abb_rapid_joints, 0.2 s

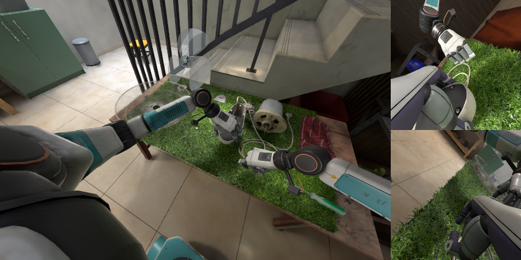R joints 78 41 -95 103 -95 40 138, 481 -27 24, 10 1 -99, -10 100 0, 3, tips 18 32 104, 18 63 105, 6 36 87, -9 32 78, -18 32 70. L joints 41 37 -33 97 80 -67 -63, 552 116 67, 18 -15 -97, -5 98 -16, 80, tips 14 -1 122, 21 -95 122, 3 -97 123, -13 -104 119, -28 -93 102. Torso joints 185. Camera 175 42 544, 53 35 -77, 55 -84 0
T_ROB_R: MoveAbsJ [78.2,40.9,-95.2,103.2,-94.8,39.9,137.6], vmax, fine, tool0;
T_ROB_R: g_MoveTo 2.6;
T_ROB_R: Set_thumb [17.5,32.2,104.1];
T_ROB_R: Set_index [18.1,63.2,105.1];
T_ROB_R: Set_middle [6.4,36.2,86.6];
T_ROB_R: Set_ring [-8.5,31.7,78.1];
T_ROB_R: Set_little [-18.1,32.3,69.8];
T_ROB_L: MoveAbsJ [41.1,37.4,-32.5,97.3,80.1,-67.5,-62.7], vmax, fine, tool0;
T_ROB_L: g_MoveTo 80.3;
T_ROB_L: Set_thumb [14.5,-0.8,122.4];
T_ROB_L: Set_index [21.1,-94.7,121.6];
T_ROB_L: Set_middle [3.1,-97.4,123.5];
T_ROB_L: Set_ring [-13.0,-103.9,118.9];
T_ROB_L: Set_little [-28.1,-92.6,102.5];
Set_torso [185.0];

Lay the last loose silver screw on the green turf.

T_ROB_R: MoveAbsJ [78.7,41.2,-94.9,103.8,-94.5,40.5,138.0], vmax, fine, tool0;
T_ROB_R: g_MoveTo 2.5;
T_ROB_R: Set_thumb [17.4,32.9,104.1];
T_ROB_R: Set_index [17.9,63.1,105.0];
T_ROB_R: Set_middle [6.2,35.8,86.4];
T_ROB_R: Set_ring [-8.4,31.0,77.2];
T_ROB_R: Set_little [-17.9,32.7,70.5];
T_ROB_L: MoveAbsJ [40.9,37.4,-32.4,97.3,80.1,-67.2,-62.5], vmax, fine, tool0;
T_ROB_L: g_MoveTo 65.6;
T_ROB_L: Set_thumb [15.3,-22.0,121.3];
T_ROB_L: Set_index [20.2,-89.9,122.5];
T_ROB_L: Set_middle [2.7,-91.5,123.7];
T_ROB_L: Set_ring [-11.7,-94.8,121.3];
T_ROB_L: Set_little [-28.1,-93.5,102.6];
